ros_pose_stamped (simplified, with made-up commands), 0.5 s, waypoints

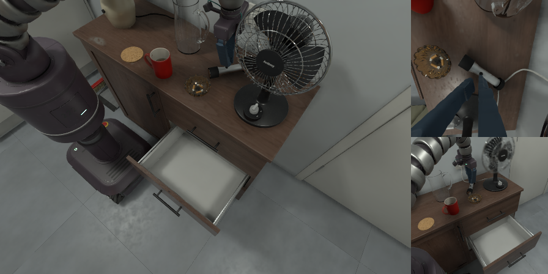R 536 505 542, 5 5 -100, -14 99 4, 14. Camera 852 -67 1109, -28 38 -88, 80 61 1
pose: {position: {x: 0.5364, y: 0.5051, z: 0.5420}, orientation: {x: -0.071, y: 0.997, z: 0.022, w: 0.027}}
gripper: {position: 0.0137}

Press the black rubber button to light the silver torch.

pose: {position: {x: 0.5305, y: 0.5076, z: 0.5096}, orientation: {x: -0.071, y: 0.997, z: -0.002, w: -0.001}}
